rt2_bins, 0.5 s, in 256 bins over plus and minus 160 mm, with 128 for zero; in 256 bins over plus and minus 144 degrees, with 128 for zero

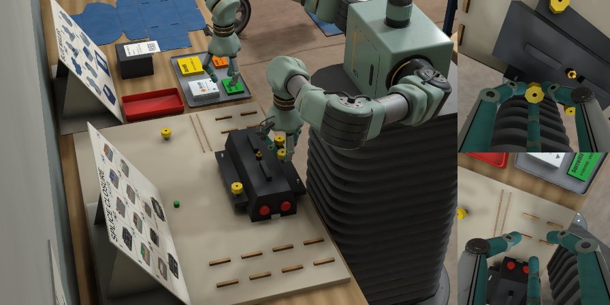R 428 -236 169, 0 0 -100, -99 17 0, 44, tips 0 -30 146, 26 15 147, -26 15 147. L 371 131 157, 1 0 -100, 86 -51 1, 23, tips 0 21 146, 16 -10 146, -16 -10 146. Base. Camera 844 1470 1291, -19 -76 -62, -97 26 -2

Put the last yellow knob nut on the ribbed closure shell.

0 128 128 128 128 128 128 176 128 128 128 128 128 128 128 128 128 113 142 119 128 128 134 240 128 128 128 127 129 127 128 129 128 128 128 128
